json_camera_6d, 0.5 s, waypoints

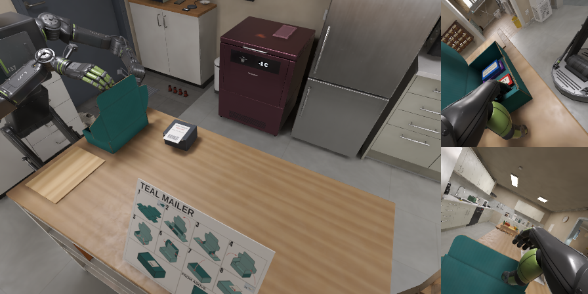R -443 -236 980, 62 59 52, 71 -14 -69, 64, tips 15 7 125, 21 86 126, 4 86 125, -12 87 122, -27 88 109. L -467 -179 1322, 2 63 77, 47 -69 55, 66, tips 15 -6 125, 21 -86 126, 4 -88 125, -13 -88 122, -28 -89 109. Base. Camera 1702, 3 -70 -71
{"right": {"position": [-0.443, -0.236, 0.980], "rotation": [0.333, -0.793, 0.510, 0.714, -0.141, -0.685], "gripper": 0.064, "thumb": [0.015, 0.007, 0.125], "index": [0.021, 0.086, 0.126], "middle": [0.004, 0.086, 0.125], "ring": [-0.012, 0.087, 0.122], "little": [-0.027, 0.088, 0.109]}, "left": {"position": [-0.467, -0.179, 1.322], "rotation": [-0.884, -0.352, 0.306, 0.466, -0.690, 0.554], "gripper": 0.066, "thumb": [0.015, -0.006, 0.125], "index": [0.021, -0.086, 0.126], "middle": [0.004, -0.088, 0.125], "ring": [-0.013, -0.088, 0.122], "little": [-0.028, -0.089, 0.109]}, "base": [0.000, 0.000, 0.000]}

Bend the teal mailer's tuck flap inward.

{"right": {"position": [-0.440, -0.207, 1.007], "rotation": [0.329, -0.794, 0.512, 0.715, -0.145, -0.684], "gripper": 0.064, "thumb": [0.015, 0.007, 0.125], "index": [0.021, 0.087, 0.126], "middle": [0.004, 0.086, 0.125], "ring": [-0.012, 0.087, 0.122], "little": [-0.028, 0.089, 0.109]}, "left": {"position": [-0.468, -0.171, 1.333], "rotation": [-0.890, -0.347, 0.294, 0.454, -0.716, 0.531], "gripper": 0.072, "thumb": [0.015, -0.006, 0.125], "index": [0.019, -0.097, 0.124], "middle": [0.004, -0.091, 0.126], "ring": [-0.013, -0.087, 0.122], "little": [-0.028, -0.089, 0.109]}, "base": [0.000, 0.000, 0.000]}
